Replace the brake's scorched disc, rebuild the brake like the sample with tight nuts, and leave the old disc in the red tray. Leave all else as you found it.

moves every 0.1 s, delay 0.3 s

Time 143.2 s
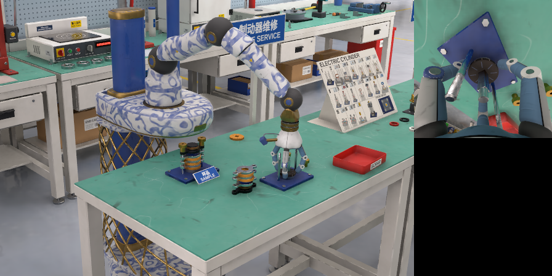C521 R570704715501600500530500595057t500465647i532519646m469518647e510591741

Rt500512496i483490495m516490494
Rt500513496i483490494m517490493
R500498500
R500493500m517491494
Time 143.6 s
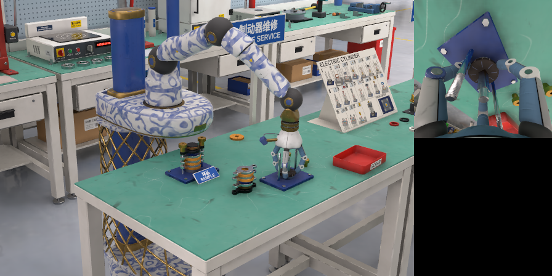C521 R570704715501600500530500595054t500466646i531518646m470517647e510591741

R499486500
R499478500
R500474500
R500472500
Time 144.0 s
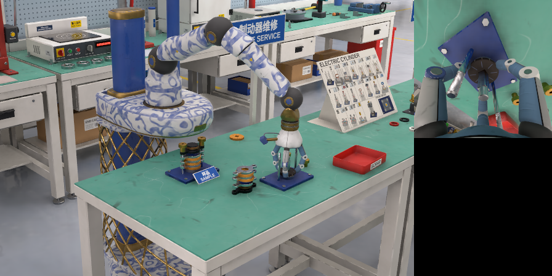C521 R570702715501600500530500595053t500466646i531517646m470517646e509589742

R500472500
R500473500
R500473500
R500478500
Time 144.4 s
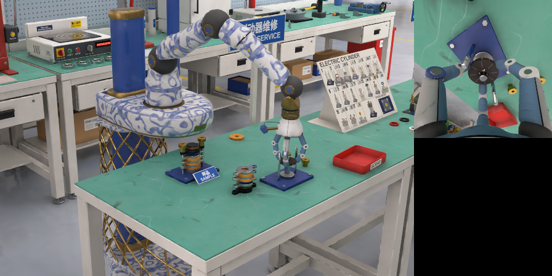C521 R570691715501600500530500595053t500466646i531517646m470517646e506583744

R500483500
R500490500
hold
hold
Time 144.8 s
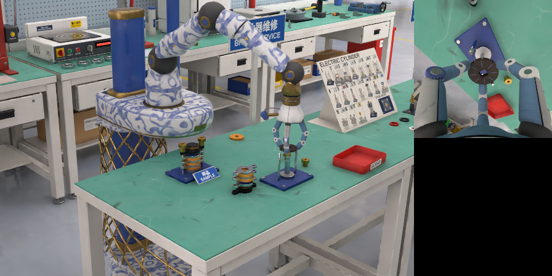C521 R570680715501600500530500595053t500466646i531517646m470517646e504578746

hold
R500500500
hold
B501506500
B502517500
B503529500
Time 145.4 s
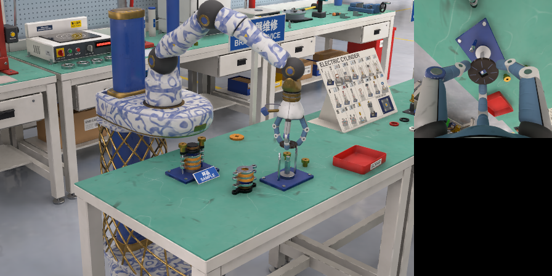C521 R570679715501600500530500595053t500466646i531517646m470517646e504578746

B504538501
B504544501
B504547501
B505547501
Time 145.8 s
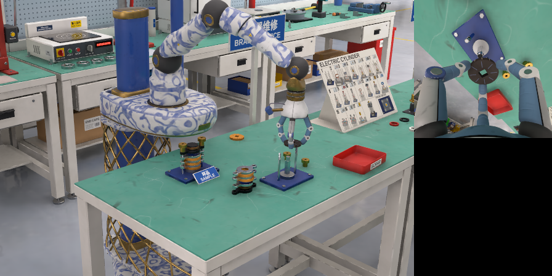C521 R577679720501600500530500595053t500466646i531517646m470517646e513578753

B505543501
B504535500
B502526500
B501514500
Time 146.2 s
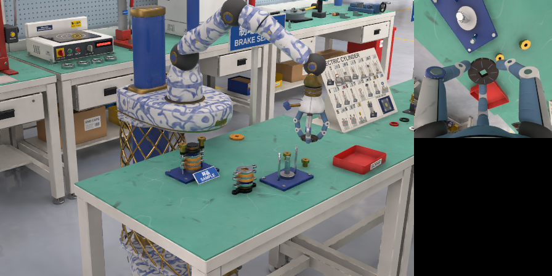C521 R594679733501600500529500596053t500466646i531517646m470517646e530578765

hold
hold
hold
hold
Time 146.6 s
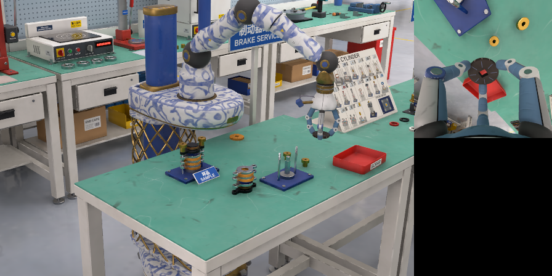C521 R602679739501600500529500596053t500466646i531517646m470517646e535578770

R506503503500495500500
R514507505500488500500
R526512510500478500500
R537518514500469500500
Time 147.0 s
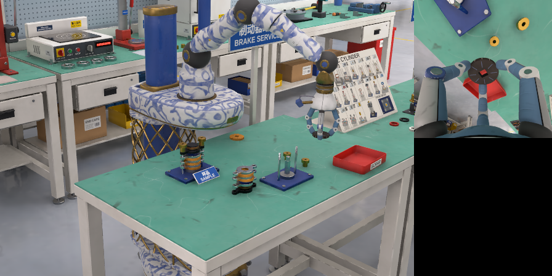C521 R601679739501600500529500596053t500466646i531517646m470517646e536579770

R545522518500459500500
R549524519500453499500
R548523519499456499500
R542520516499463499500
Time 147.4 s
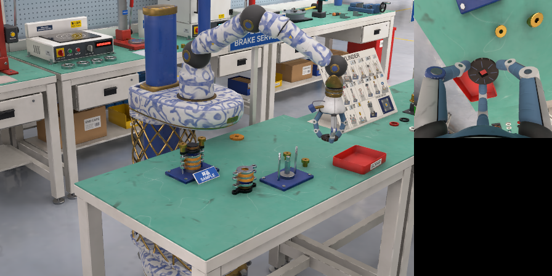C521 R615685744500600501490499599053t500466646i531517646m470517646e546592769

R529514512500474499500
R517509507500486499500
R508504503499493499500
R504501501
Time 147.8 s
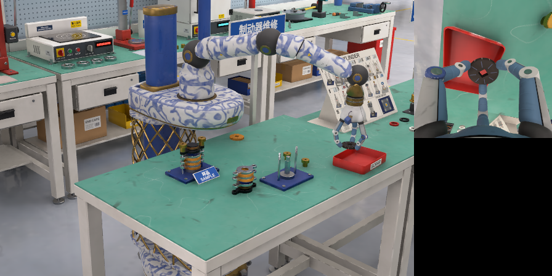C521 R634695752500600501434499575053t500466646i531517646m470517646e559612775

hold
hold
hold
hold
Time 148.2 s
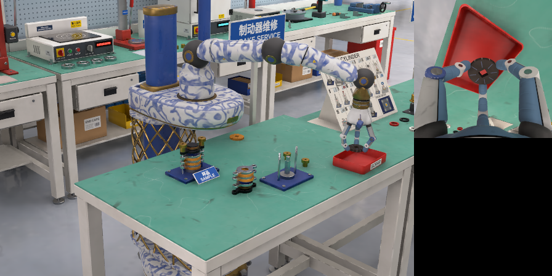C521 R637697753500600500427500569053t500466646i531517646m470517646e561615777

R499503499
R499508499
R499514500
R500518500
R500519500
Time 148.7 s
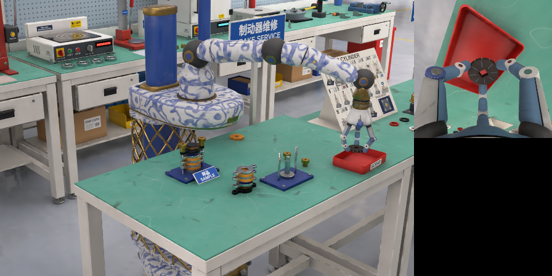C521 R637698752501600500428500569053t500466646i531517646m470517646e561616776

R500518500
R500514500
R500508500
R500503500
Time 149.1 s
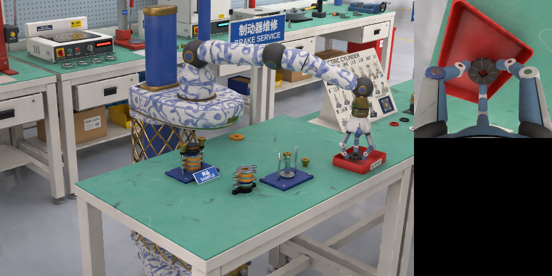C521 R637707753500600500428500569053t500466646i531517646m470517646e562621777

Rm517492494
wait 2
Rt500506499i491496498m508496498
Rt500499500i499500500m500499500
Ri501500500m499500500
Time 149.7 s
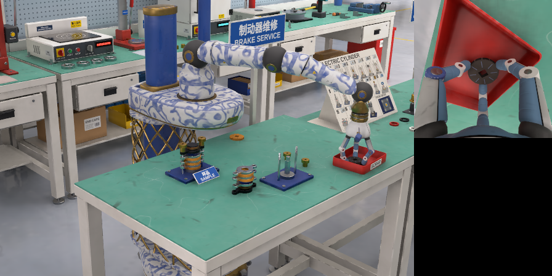C521 R637709752501600500428500569054t500465647i531518647m470517646e562623777

Rt500499500i501501500m499501500
Rt500499500i502501500m499501500
Rt500498500i502501500m498501500
Rt500496500i503502500m496502500
Ri502501500m497502500
hold
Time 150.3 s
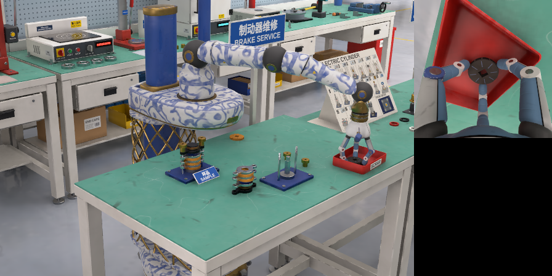C521 R637709753501600500428500569059t500463647i533519647m468518647e562622777

hold
R500496500
R500489500
R499481500
R499474500
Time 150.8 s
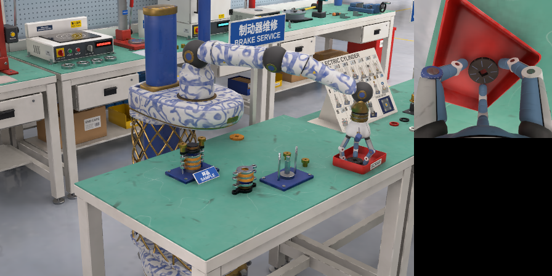C521 R637709753501600500428500569064t500460647i535520647m465520647e562622777

R497470503t500499500
R493469509m499501500
R486474520
R476483534
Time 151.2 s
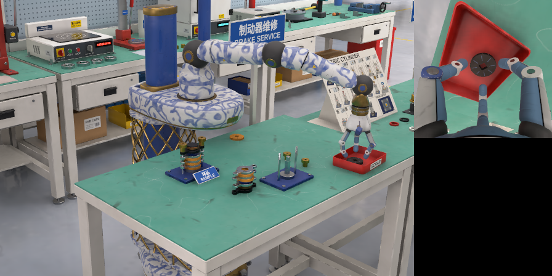C521 R637699753501600500428501569064t500460647i535520647m465520647e560614776

R468489544
R464491547
R465492546
R468493544
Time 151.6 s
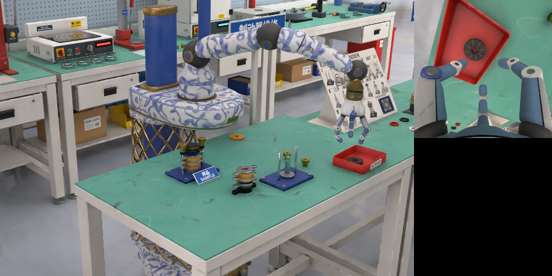C521 R629690764501600499428501569066t500459646i535520647m465521647e552593776

R475494536
R484496523
R491498513
hold
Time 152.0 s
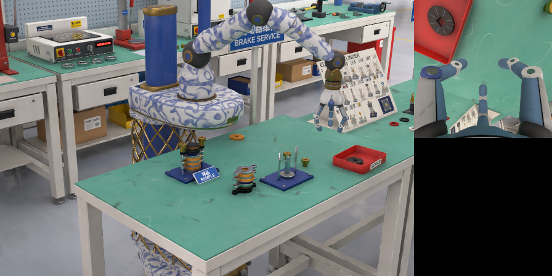C521 R614686783501600499428501569066t500459646i535520647m464521647e545577782

hold
R500500500
hold
B500497500
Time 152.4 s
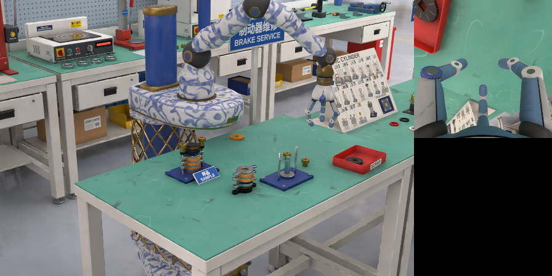C521 R611685788501600500428501569066t500459646i535520647m464521647e544575783

B499488500
B498476500
B496465500
B495457499
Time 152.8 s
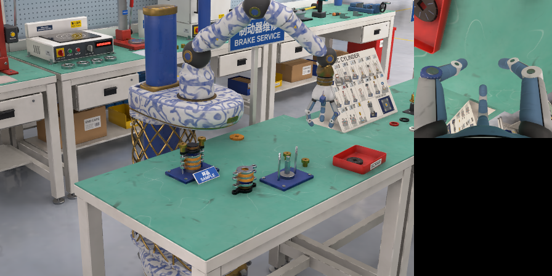C521 R610686788500600500428500569066t500459646i535520647m464521647e542575781

B495453499
B496452500
B496455500
B496460500
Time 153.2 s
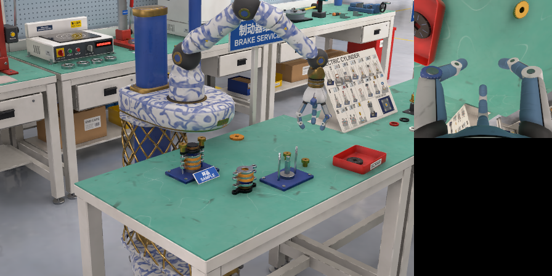C521 R597685778500600500428500569066t500459646i535520647m464521647e528575770

B497468499
B498479500
hold
hold
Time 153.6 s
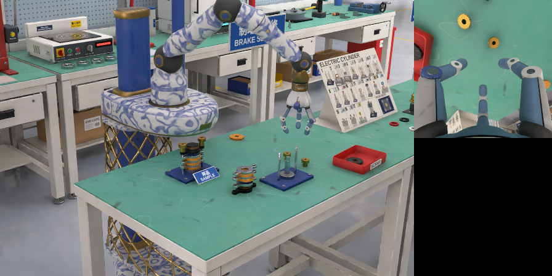C521 R581685766501600500428500569066t500459646i535520647m464521647e514575759

hold
hold
hold
hold
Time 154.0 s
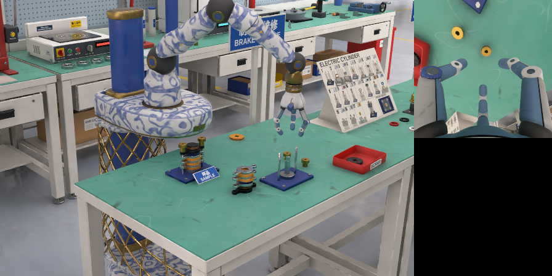C521 R579686764501600500428500569066t500459646i535520647m464521647e512575758

hold
hold
R495502505500498500500t500497500i503502500m497501500
R489504513500495500500
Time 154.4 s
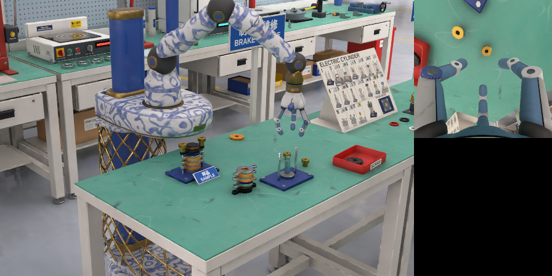C521 R579686764501600500428500569066t500459646i535520647m464521647e512575758

R480507524500490500500m498501500
R472511533500485500500
R466514540500479500500
R462515544500474500500
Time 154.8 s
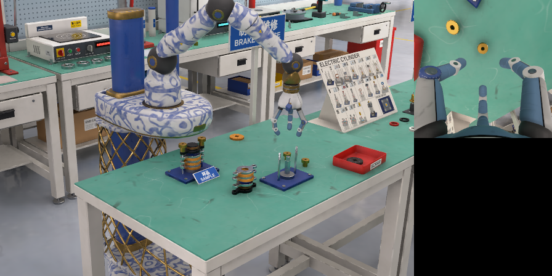C521 R574688770501600500422500563071t500457646i538521647m462521647e511573760

R460515545500470501500
R461515545500468501500
R461516545501469501500
R462515545501472501500
